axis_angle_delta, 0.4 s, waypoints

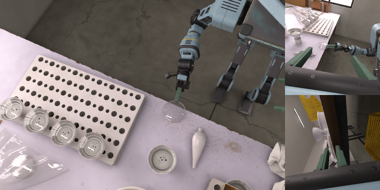R 484 -315 2, 98 20 0, 0 -1 -100, 19. L 413 58 319, 13 -92 -37, -99 -12 -5, 110. Camera 937 -174 1257, -30 -23 -93, -45 89 -8

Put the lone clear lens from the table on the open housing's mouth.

right position: -0.1 0.0 0.0; rotation: 0.50 0.87 0.02 0.6; gripper: 0.0
left position: 0.0 0.0 0.0
